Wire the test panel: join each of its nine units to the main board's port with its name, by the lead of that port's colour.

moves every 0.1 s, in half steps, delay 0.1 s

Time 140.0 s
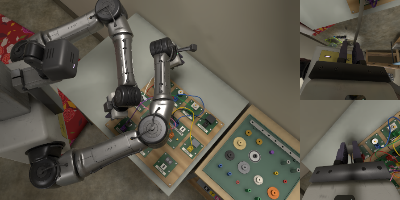C570 R537750385545588515520506402017e506711297 L464748325457590497518506402017e468694406

R512492426499524524500 L558484444505530472500
R510492424499524526500 L560488444503530472500
R508494422501524526500 L564494444503530470500e502478424
R508498418501524526500 L566496444501528470500
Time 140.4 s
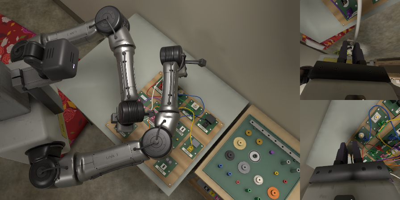C570 R539749372533594508505507400017e509711289 L475745315473596506501507400017e469691393

R506498418503524524500 L568500444499528470500
R506498418503524524500 L569504448499530470500
R506498418505524524500e506506428 L569508450497530470500
R506502418507524526500e504510428 L569510452495530470500
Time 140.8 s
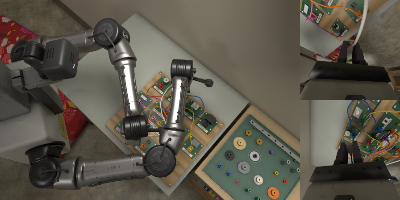C570 R540748353516599506484509402017e511713272 L490745303498600510480509403017e470689376

R506504418509524526500e500512422 L569514452493530470500
R506510418509524526500 L567520454493530472500
R506518420509524524500 L563528456491532472500
R506528424511524524500 L559536456491532474500
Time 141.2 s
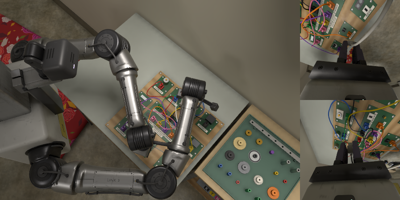C570 R542750336499599511466511407017e511717256 L504749293519598503461511409017e470692369

R506542430515526526500 L553548459489532474500e507528480
R504558434517528526500 L545560459489532476500
R504574444517528526500 L535574463489530478500
R503586456517528524500 L525586467490530482500
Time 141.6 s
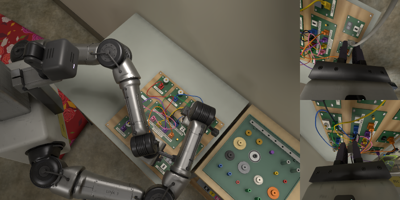C570 R543759324487597522449513415017e509724245 L513758285533594493445513417017e471697365

R501586474517524520500 L515588478492526488500
R502576484516520516500e485546470 L508582488494520492500
R502556492512516510500e489528480 L502562496496514494500
R500534496506510506500 L500540498
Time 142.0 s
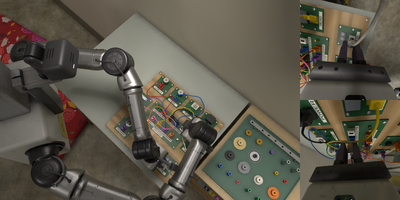C570 R543776318479591536434514426017e506735236 L515775281539590482434514427017e474709364

R500516500502504502500 L500520500
L500508500500502500500
hold
hold
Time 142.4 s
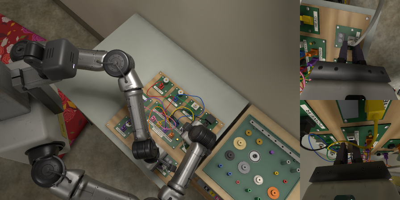C570 R543779318479590538432514428017e505737235 L515779281539590481432514428017e474712364

hold
R500510500 L500510502e504522504
R500520502500500502500 L502520502e504532508
R500524502 L502524502e504534504
R500518500 L500516500e502524504
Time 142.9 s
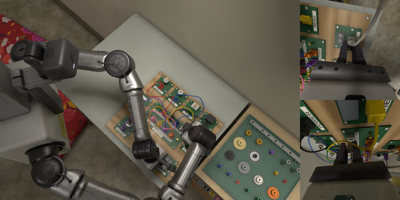C570 R543781318478590538432513428017e505739235 L516781281539590481432514428017e475717365

R500510498 L500510498e502518500
R500504496 L498504496
R498502496498500502500 L496504496496500504500
R496504496494500506500 L496504496494500506500
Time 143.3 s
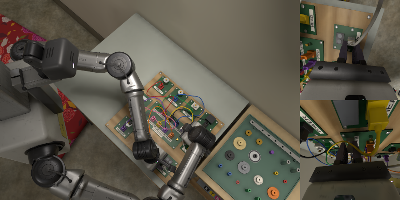C570 R543783318478590538432514428017e504739235 L515783281539590481432514428017e475719365

R498504498490500508500 L498504498490500510500
R500506500488500510500 L498506500488500510500
R500508502488500510500 L500508502488500510500
R502510502488500508500 L502510504490500510500
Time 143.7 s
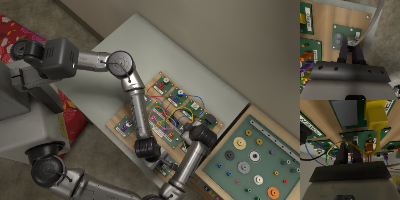C570 R543783318472590533431505428017e506739239 L515783281534590474431505427017e476722369

R502508502492500504500
hold
R500508500
hold
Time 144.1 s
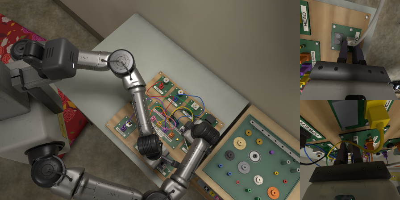C570 R543784319469590530431500428017e507738241 L516784281531591471431500427017e476723370

L500508502
R500514500 L500514502
R500520500 L500520502
R500524500 L500524502
R500526500 L498524502
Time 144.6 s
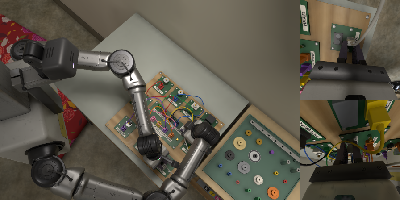C570 R543784318468590530431500427017e506739241 L516785281531590470431500428017e476724370

R500526500 L498520502
R500516500 L498518502
R500508500 L500508502
R500498500 L500498502
R500496500 L500496502
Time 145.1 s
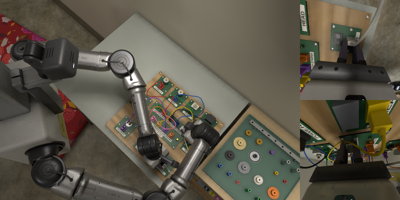C570 R543785319468590530431500427017e506740241 L516785281531590470431500427017e476724370

hold
hold
R500496500500500500510 L500496502500500500510
R500496500500500500508 L500496502500500500504
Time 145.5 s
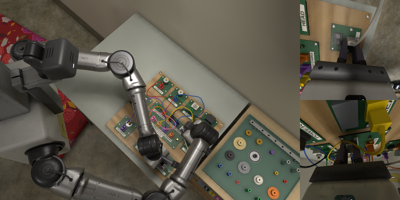C570 R543785319470591529431500428017e507739241 L516785281530591471431500427017e476724370

hold
hold
hold
hold
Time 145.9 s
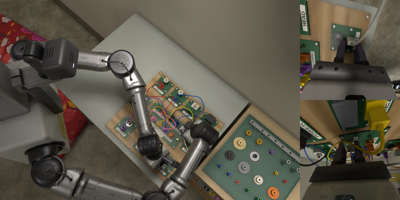C570 R543784319470591529431500428025e506739241 L516784281530591471431500427024e476724370

hold
hold
R502496498 L498496502
R504488496 L496488504
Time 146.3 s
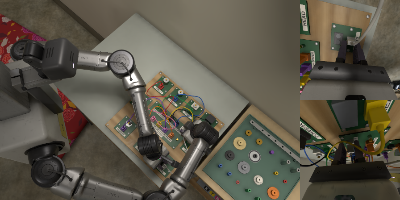C570 R543784318470591529431500428025e506739241 L516784281530591471431500427021e476724370

R510472492 L490470510
R516456488 L486448514e501458520
R518448486 L484424518
R514450488 L485406520
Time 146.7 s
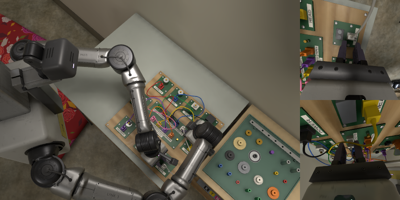C570 R546777316470591529431500428025e507736240 L513774284531591471431500427021e476716374

R510452490500500502530e502472498 L481396529500500500534
R510448490e502468498 L475400539
R512440490 L465416555498500498500
R514436490 L454440573e484454582
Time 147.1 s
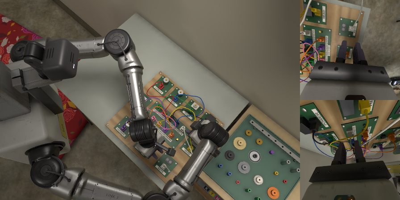C570 R548766314469591529431500428034e507730240 L508754292531590470431500427023e474704384

R512438490 L444468588500500500500e481464593
R512448490 L441492596e477476597
R514460488 L439506596
R518470484 L437508598
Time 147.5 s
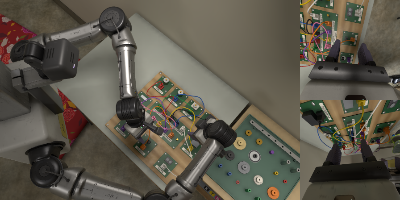C570 R551755311469591529431500428055e508725241 L496750310532590470431500427055e470699404

R519480481 L439506598502500502500
R523490477 L439504598e457492597
R525496475 L439502598e451494595
R527500475 L439502598e443498596
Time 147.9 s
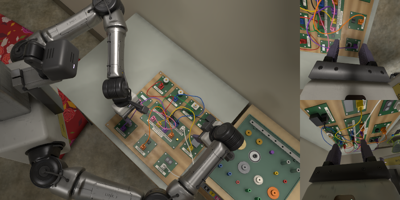C570 R555752307469590529431500428055e508723241 L483750330532590471431501427055e461697424

R523500477 L442504590e442504588
R519500481 L450506577502500504500e446504576
R516496486 L462504559
R512496490 L475502539500500502500
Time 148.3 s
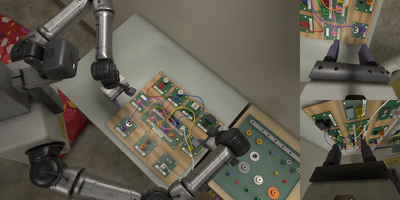C570 R559752303469590529431500428055e508723242 L474751345531591471431500427055e452698437

R508496494 L487500522
hold
hold
hold
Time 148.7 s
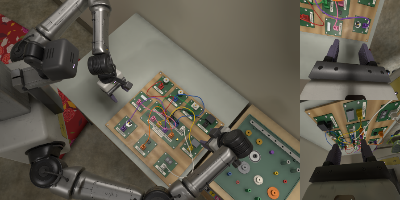C570 R561751302469591529431500428055e508722243 L471751349530591471431500427055e447699443

hold
hold
hold
hold
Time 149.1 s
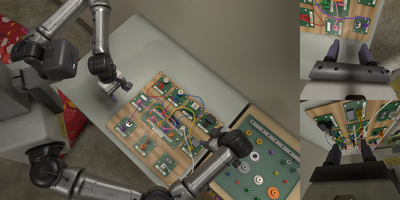C570 R561751302469591529431500428055e508722243 L471751349530591471431500427055e447699443

hold
hold
hold
hold
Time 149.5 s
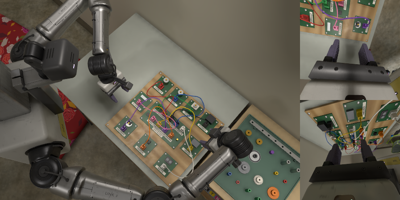C570 R561751302469591529431500428055e508722243 L472751349530591471431500427055e447699443

done
